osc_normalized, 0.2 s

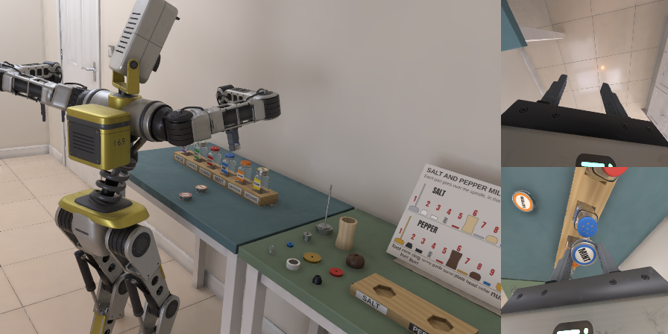R 463 -166 165, 11 -20 -97, 97 24 6, 45. L 215 594 163, 0 0 -100, -74 67 0, 63. Base. Camera -984 -1035 644, 83 45 -32, 50 -86 10

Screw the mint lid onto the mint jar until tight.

[0.030, 0.135, -0.035, -0.057, 0.042, 0.284, 0.36, 0.000, 0.000, 0.000, 0.000, 0.000, 0.000, -0.15, 0.000, 0.000, 0.000]
